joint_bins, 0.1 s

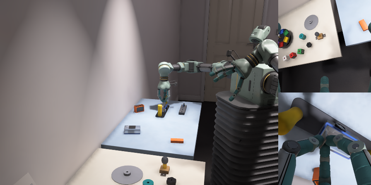R joints 68 73 -65 103 -138 120 106, 424 -462 877, -2 -3 -100, 49 87 -4, 3, tips 0 -10 147, 8 5 146, -7 5 146. L joints 99 64 -45 140 -129 117 -72, 412 245 1177, 74 -23 -63, -31 -95 -2, 142, tips 0 82 147, 71 -41 147, -71 -41 147. Torso joints 305. Base. Camera 1034 1256 1483, -23 -93 -29, -97 24 -1

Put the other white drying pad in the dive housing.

127 128 128 128 128 126 129 0 128 128 128 128 128 128 128 128 128 128 128 128 128 128 128 128 255 128 128 128 128 128 128 128 128 128 128 128 128 128
